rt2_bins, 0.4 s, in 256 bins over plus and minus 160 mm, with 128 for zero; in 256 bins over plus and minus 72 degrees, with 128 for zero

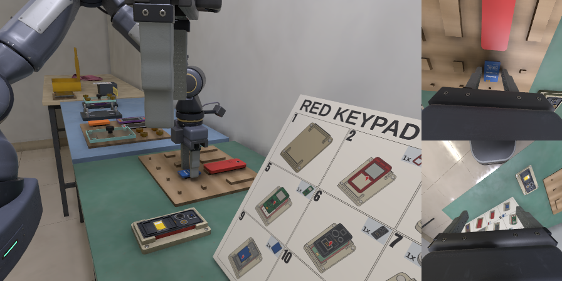R 443 -43 287, 0 0 -100, 0 100 0, 110. L 434 378 30, 0 0 -100, 47 -88 0, 46. Base. Camera 481 -317 336, 1 95 -31, 100 0 3

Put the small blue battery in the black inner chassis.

0 128 128 128 128 128 128 0 128 128 128 128 128 128 184 128 128 128
